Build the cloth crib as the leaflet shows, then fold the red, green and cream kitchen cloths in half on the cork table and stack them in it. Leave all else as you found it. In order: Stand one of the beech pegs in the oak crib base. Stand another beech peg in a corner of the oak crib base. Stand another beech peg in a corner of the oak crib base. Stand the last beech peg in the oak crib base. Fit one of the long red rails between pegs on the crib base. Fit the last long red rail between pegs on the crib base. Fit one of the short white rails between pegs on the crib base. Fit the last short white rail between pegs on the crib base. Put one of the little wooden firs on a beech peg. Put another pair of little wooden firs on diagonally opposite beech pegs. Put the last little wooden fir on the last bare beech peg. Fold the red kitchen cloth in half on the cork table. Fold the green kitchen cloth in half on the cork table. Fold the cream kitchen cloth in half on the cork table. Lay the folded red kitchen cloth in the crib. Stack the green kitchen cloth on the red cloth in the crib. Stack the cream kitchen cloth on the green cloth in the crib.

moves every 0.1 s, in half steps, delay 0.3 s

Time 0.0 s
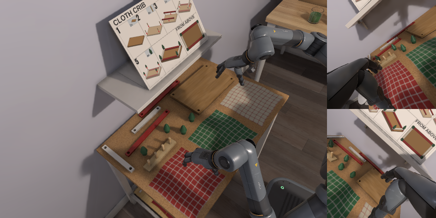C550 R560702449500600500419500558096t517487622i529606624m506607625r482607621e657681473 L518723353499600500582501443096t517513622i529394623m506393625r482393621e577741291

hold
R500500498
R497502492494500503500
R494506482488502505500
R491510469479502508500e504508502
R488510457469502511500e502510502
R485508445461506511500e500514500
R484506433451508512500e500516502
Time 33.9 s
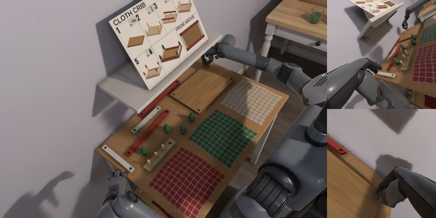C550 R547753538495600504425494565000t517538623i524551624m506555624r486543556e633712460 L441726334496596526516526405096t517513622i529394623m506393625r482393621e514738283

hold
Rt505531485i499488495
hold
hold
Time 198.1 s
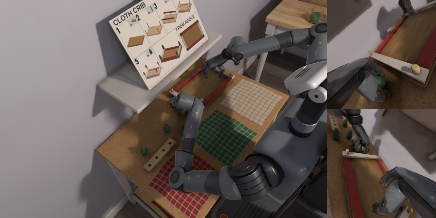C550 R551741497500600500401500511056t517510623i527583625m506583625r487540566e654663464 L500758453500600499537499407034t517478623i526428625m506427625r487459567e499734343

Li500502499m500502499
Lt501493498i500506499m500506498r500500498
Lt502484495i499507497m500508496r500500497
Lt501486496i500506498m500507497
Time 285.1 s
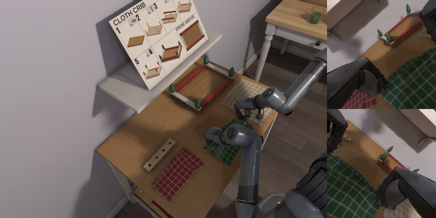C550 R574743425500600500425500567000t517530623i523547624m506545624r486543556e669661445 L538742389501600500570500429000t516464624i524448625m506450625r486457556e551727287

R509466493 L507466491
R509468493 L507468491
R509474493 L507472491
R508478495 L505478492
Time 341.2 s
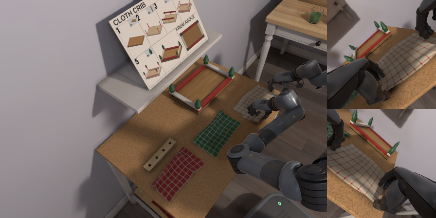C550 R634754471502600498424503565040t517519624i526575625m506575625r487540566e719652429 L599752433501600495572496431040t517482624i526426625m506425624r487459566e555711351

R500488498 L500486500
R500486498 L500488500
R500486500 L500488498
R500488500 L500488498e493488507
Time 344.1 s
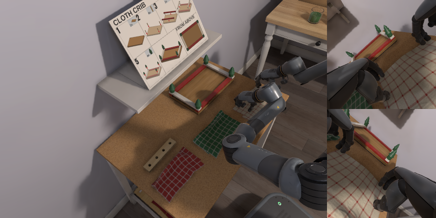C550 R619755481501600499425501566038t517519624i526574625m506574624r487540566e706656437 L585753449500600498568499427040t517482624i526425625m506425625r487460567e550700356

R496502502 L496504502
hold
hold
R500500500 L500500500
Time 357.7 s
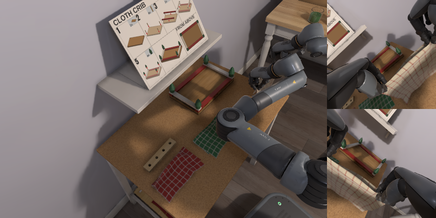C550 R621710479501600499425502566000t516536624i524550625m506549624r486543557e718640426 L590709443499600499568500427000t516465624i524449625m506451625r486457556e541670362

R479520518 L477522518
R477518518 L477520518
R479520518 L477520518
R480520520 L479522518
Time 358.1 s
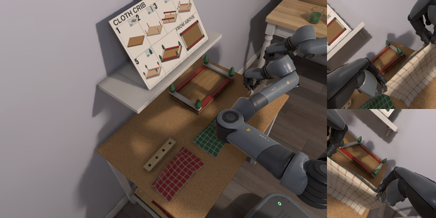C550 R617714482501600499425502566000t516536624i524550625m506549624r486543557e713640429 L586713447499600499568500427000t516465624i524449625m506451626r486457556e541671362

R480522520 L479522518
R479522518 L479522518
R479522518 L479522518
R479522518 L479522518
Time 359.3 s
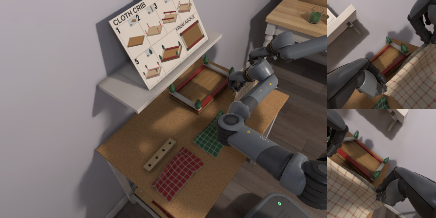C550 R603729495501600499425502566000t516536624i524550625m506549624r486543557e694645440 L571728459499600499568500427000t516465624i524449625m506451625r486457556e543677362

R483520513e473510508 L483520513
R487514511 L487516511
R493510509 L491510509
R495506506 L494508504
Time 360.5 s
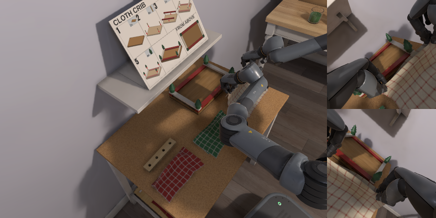C550 R597737500501600499425502566000t516536624i524550625m506549624r486543557e685649443 L565736465499600499568500427000t516465624i524449625m506451625r486457556e545680363

R504502498 L504500496
R507504493 L507502493
R513506489 L513504489
R517506488 L517504487
R519508486 L521506484
R519510484 L523510482
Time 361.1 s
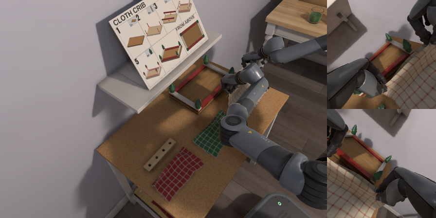C550 R598738499501600499425502566000t516536624i524550625m506549624r486543557e686649443 L566736464499600499568500427000t516465624i524449625m506451625r486457556e545680363

R519512484 L520512480
R519514484 L521512482
R519514484 L519514482
R519514484 L519516482
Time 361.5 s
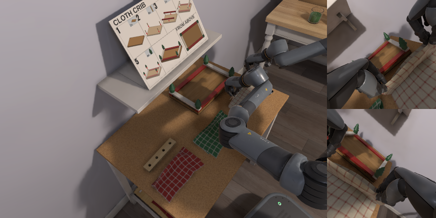C550 R602739496501600499425501566000t516536624i524550625m506549624r486543557e690650442 L571738460499600499568500427000t516465624i524449625m506451625r486457556e544681362

R517516485 L519516482
R517516485 L519516482
R519518484 L519516484
R517516487 L519518484
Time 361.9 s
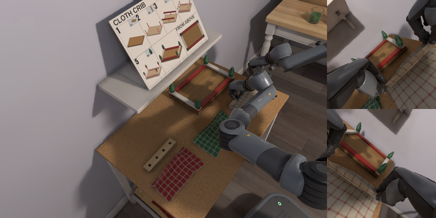C550 R606742493501600499425501566000t516536624i524550625m506549624r486543557e694651441 L575741457499600499568500427000t516465624i524449625m506451625r486457556e544684361

R517518487 L519518482e500504498
R517518487 L519518482
R517520487 L517518485
R517518487 L517520485
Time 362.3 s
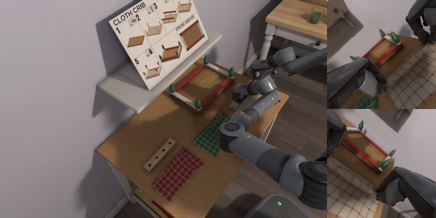C550 R609746489501600499425501566000t516536624i524550625m506549624r486543557e698653440 L579745453499600499568500427000t516465624i524449625m506451625r486457556e544686360

R517520487 L517520485
R515518487 L519520484
R515518487 L517520485
R515518489 L515520485
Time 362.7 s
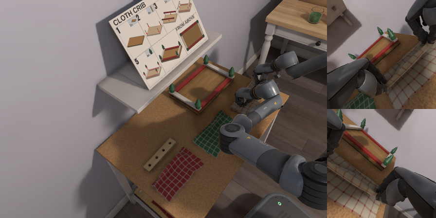C550 R613750486501600499425501566000t516536624i524550625m506549624r486543557e701655440 L583749450499600499568500427000t516465624i524449625m506451625r486457556e545688360

R513516489 L513518487
R511514491 L511514491
R508510495 L507508493
R506506496 L505506494
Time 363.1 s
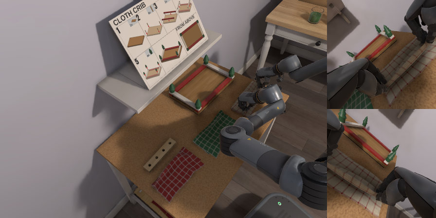C550 R616754484501600499425502566000t516536624i524550625m506549624r486543557e704657439 L586753447499600499568500427000t516465624i524449625m506451625r486457556e546691359

R504502498 L504504496
R502502498 L502504498
L500502498
hold
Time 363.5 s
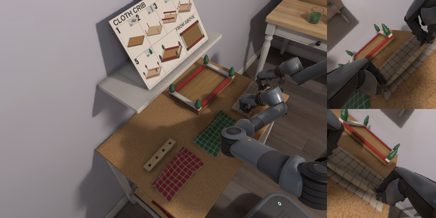C550 R618756482501600499425501566000t516536624i524550625m506549624r486543557e705658438 L588755446499600499568500427000t516465624i524449625m506451625r486457556e546692359

hold
R504500498 L504500496
R506500496t501508497i500500499m500503500r500499502 L505500494t501492497i500499499m500499498r500501502
R509500493t500492499i501515501m500517501r500498506 L509498491t501507499i502482502m500483500r500501505
R513498491t500481499i502523500m500522500r500499507 L511498489t500518499i502478500m500476500r500503507
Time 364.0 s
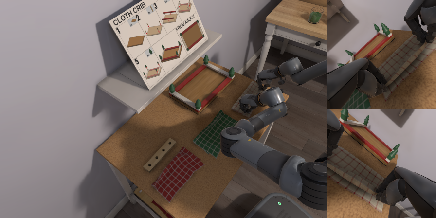C550 R618756482501600499425501566000t516536624i524550625m506549624r486543557e705658438 L588756445499600499568500427000t516465624i524449625m506451625r486457556e546693359

R513496489t500479500i502521500m500518500r500499506 L513496489t500520501m500481500r500502507e498496500
R513492487i501515499m500514500r500499505 L513494489i501488498m500486499r500501505e498494502
R513490487 L513490489i501494499r500500503
R511490489 L511488489
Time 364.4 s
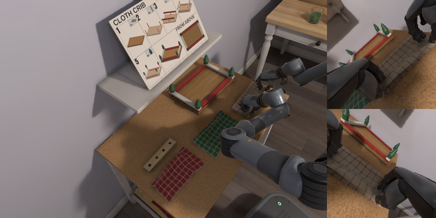C550 R620756481501600499425501566025t517526623i525567625m506567624r487541563e707658437 L590755443499600499568500427026t517475623i525431626m506432625r487460562e546693359

R509486491i500501500m500501500e509484493 L509484493
R505484494e504482496 L508484495
R502480496 L504482496
R502480498 L502480498
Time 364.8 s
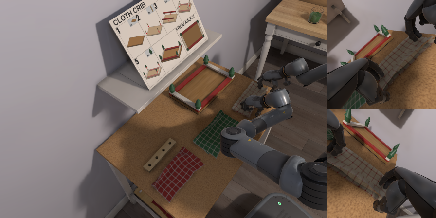C550 R623754478501600499425501566044t516516623i526577624m506577624r487540567e710657435 L593753441499600499568500427044t517484624i526423624m506423624r487460566e546692359

R502480500 L500478500
R500480498 L500478500
R500480498 L500480500
R500478500 L500480498
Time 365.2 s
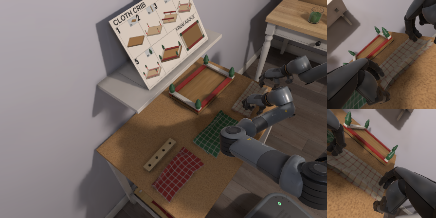C550 R623749478501600499425501566045t516516623i526577625m506577624r487540567e712653434 L594749440499600499568500427044t517484624i526423624m506423624r487460566e546690359

R502480500 L500480498
R500480498 L502480500
R500482498 L502482500
R500486500 L502486500
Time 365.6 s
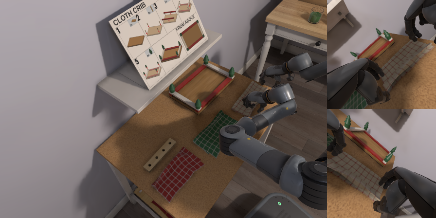C550 R623746478501600499425501566045t516516623i526577625m506577624r487540567e713651433 L594745440499600499568500427044t517484624i526423624m506423624r487460566e545689359

R500490500 L500490500
R500492500 L500492500
hold
R500498500
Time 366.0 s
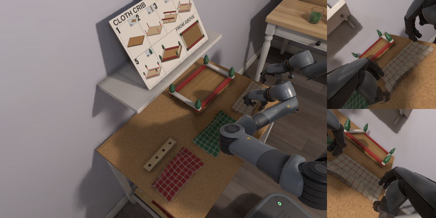C550 R623742477501600499425501566045t516516623i526577625m506577624r487540567e714649432 L594742440499600499568500427044t517484624i526423624m506423624r487460566e545688359

L500498500
hold
hold
L500500498
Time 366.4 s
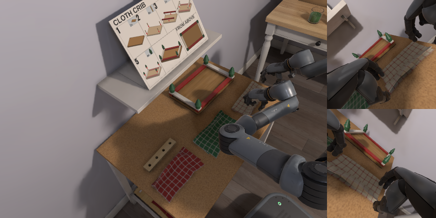C550 R623741477501600499425501566045t516516623i526577625m506577624r487540567e714649432 L594741440499600499568500427044t517484624i526423624m506423624r487460566e545688360

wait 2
R498502500 L498504502498500498500
R496506502498500498500 L494506504
R493512507496500494500 L493510507496498496500
R489514509496500494500 L489514509496498494500
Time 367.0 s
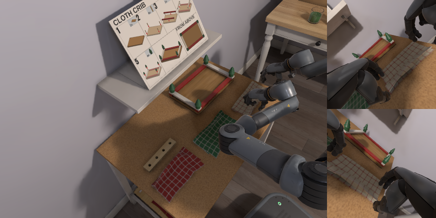C550 R623741477501600499425501566045t516516623i526577625m506577624r487540567e714649432 L594741440499600499568500427044t517484624i526423624m506423624r487460566e545688360

R487516513496500494500 L489518513495498492500
R487518513493500493500 L487518513493498493500e502498504
R489520513493500493500 L487518513493498493500
R489520513495500492500 L485518513494498495500
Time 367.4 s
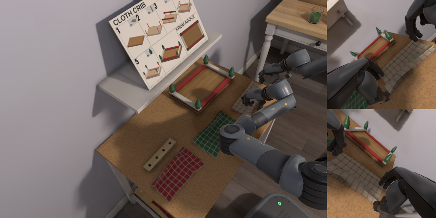C550 R622744479504600496425506566045t516516623i526577625m506577624r487540567e711649434 L592743442502600496569495428044t517484624i526423624m506423624r487460566e545689359

R487520511495500492500 L487518513494498495500
R487520511493500493500 L487518511493498493500
R493522507496500494500 L491520509496498494500
R496524502 L495524506498500496500
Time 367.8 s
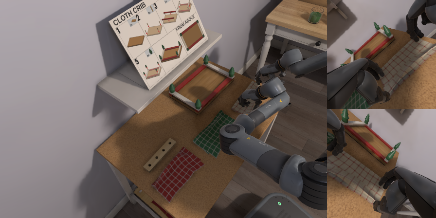C550 R619749482510599491425513565045t516516623i526577625m506577624r487540567e704651437 L590747445507599490570488429044t517484624i526423624m506423624r487460566e546689360

R502526500e488506505 L498526502498500498500
R504524498500500500500 L502524500
R507516493 L505520494
R513510489 L509514489
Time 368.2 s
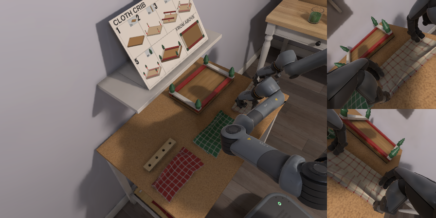C550 R618755483513598489426518565045t516516623i526577625m506577624r487540567e698653440 L588753446511599487570483430044t517484624i526423624m506423624r487460566e547691360

R517504485 L515506485
R518500480 L521502482
R521500482 L521500482
R521500482 L521500482
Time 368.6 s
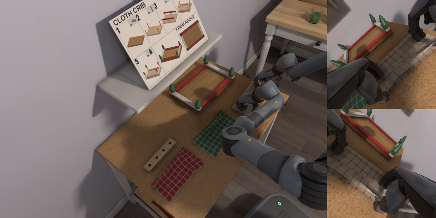C550 R620757481513598489426518565045t516516623i526577625m506577624r487540567e699653440 L589756445511598487570483430044t517484624i526423624m506423624r487460566e548693360

R521500482 L521500482e500498500
R521500482 L521500482
R523500482 L523498482
R521498482 L523498482
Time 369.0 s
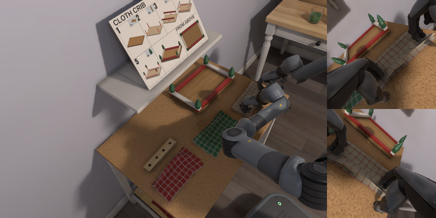C550 R624757477513598489426517565045t516516623i526577625m506577624r487540567e703653438 L594756441511599487570483430044t517484624i526423624m506423624r487460566e548694359

R515492487 L517494485
R511486489 L513488489
R505480494 L507482493
R504474496 L504476496
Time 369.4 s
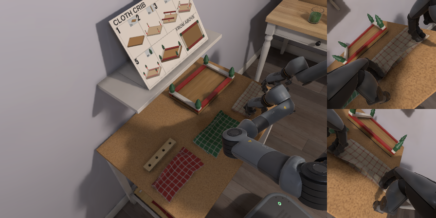C550 R629756473513598489426517565045t516516623i526577625m506577624r487540567e709652435 L599756437511599487570483430044t517484624i526423624m506423624r487460566e548694359

R502472496 L502472498
R502472498 L502472498
R502472498 L502472498
R502474498 L502472498
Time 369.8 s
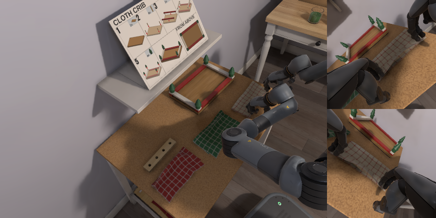C550 R630751472513598489426517565045t516516623i526577625m506577624r487540567e712650433 L600751436511599487570483430044t517484624i526423624m506423624r487460566e548693359

R502478500 L502476498
R502482498 L502482498e496488504
R502488498 L500488498
R502490500 L500490500
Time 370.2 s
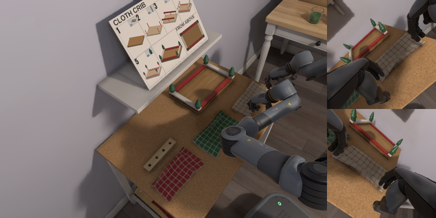C550 R631746472513598489426517565045t516516623i526577625m506577624r487540567e713648432 L600746436511599487570483430044t517484624i526423624m506423624r487460566e547692360

R500494500 L502494500
R500496500 L502496500
hold
hold
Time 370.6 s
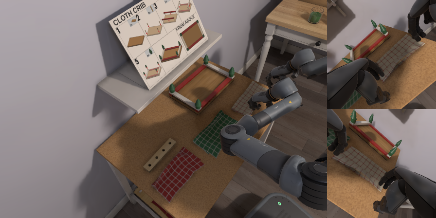C550 R631744472513598489426517565045t516516623i526577625m506577624r487540567e715647430 L600743435511599487570483430044t517484624i526423624m506423624r487460566e547690360

hold
R487500489500502500500 L485500493500502500500
R474500478502506500500 L467500487502506502500
R459500465502510502500 L446500479504508502500
R446500456504512502500e473506518 L433502474504510502500
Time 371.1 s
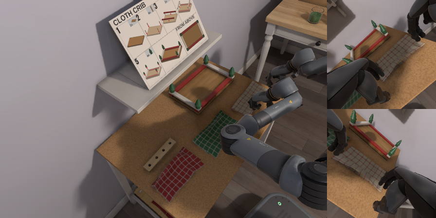C550 R631744472513598488426518565045t516516623i526577625m506577624r487540567e715647430 L601743435511599487570483430044t517484624i526423624m506423624r487460566e547690360

R437502447504514502500e460508526 L421502469502512502500
R431502444504516504500 L413502465502514502500
R429504440504518504500 L409502466504516502500e439478425
R429504440504518504500 L411504466504516502500
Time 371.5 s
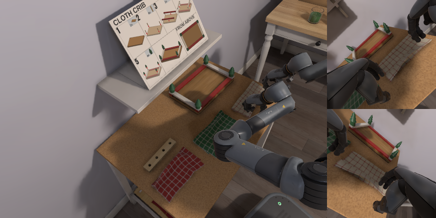C550 R621744464512599490431515571045t516516623i526577625m506577624r487540567e709648435 L588743431509599489565486425044t517484624i526423624m506423624r487460566e535689349

R429502440504516504500 L411502466504514504500
R429502442504516504500e424520527 L411502464504514504500
R431502442504516502500e418520523 L411502466504514502500
R429502442504516502500e409520518 L409502466504514502500
